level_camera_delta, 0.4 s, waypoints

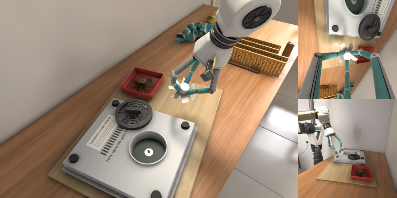R 82 418 446, -28 92 28, -61 -39 69, 23, tips 0 -17 198, 16 10 199, -16 9 199. Camera 553, -4 72 69, 100 6 0

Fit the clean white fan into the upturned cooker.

R401517365479465470486t500519493i474485489m526486489
